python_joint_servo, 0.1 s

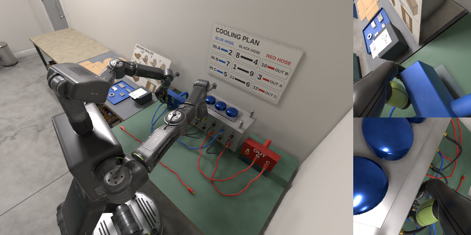R joints 93 -16 -99 15 -82 96 -61, 600 37 146, -8 53 -85, -1 -85 -53, 9, tips 13 35 124, 24 60 125, 7 59 125, -10 43 56, -22 42 51. L joints 100 37 -116 69 -85 89 -48, 555 312 91, 2 -34 -94, 23 -91 34, 9, tips 12 -35 124, 24 -60 126, 4 -59 126, -10 -43 56, -22 -42 51. Torso joints 449. Base. Camera 15 -544 922, 43 57 -70, 81 -59 2
right.servo_j([1.628, -0.277, -1.721, 0.268, -1.437, 1.683, -1.065])
right.gripper.move(0.009)
right.move_thumb(0.013, 0.035, 0.124)
right.move_index(0.024, 0.060, 0.125)
right.move_middle(0.007, 0.059, 0.125)
right.move_ring(-0.010, 0.043, 0.056)
right.move_little(-0.022, 0.042, 0.051)
left.servo_j([1.746, 0.643, -2.029, 1.200, -1.487, 1.549, -0.838])
left.gripper.move(0.009)
left.move_thumb(0.012, -0.035, 0.124)
left.move_index(0.024, -0.060, 0.126)
left.move_middle(0.004, -0.059, 0.126)
left.move_ring(-0.010, -0.043, 0.056)
left.move_little(-0.022, -0.042, 0.051)
torso.move(0.449)
base.move(0.000, 0.000, 0.000)

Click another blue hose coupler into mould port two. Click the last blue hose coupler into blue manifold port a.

right.servo_j([1.620, -0.332, -1.725, 0.149, -1.443, 1.682, -1.127])
right.gripper.move(0.000)
right.move_thumb(0.018, 0.062, 0.112)
right.move_index(0.021, 0.045, 0.120)
right.move_middle(0.006, 0.045, 0.118)
right.move_ring(-0.011, 0.044, 0.055)
right.move_little(-0.021, 0.042, 0.051)
left.servo_j([1.734, 0.614, -2.024, 1.136, -1.477, 1.555, -0.856])
left.gripper.move(0.000)
left.move_thumb(0.019, -0.063, 0.112)
left.move_index(0.021, -0.043, 0.119)
left.move_middle(0.005, -0.043, 0.118)
left.move_ring(-0.011, -0.042, 0.056)
left.move_little(-0.021, -0.041, 0.052)
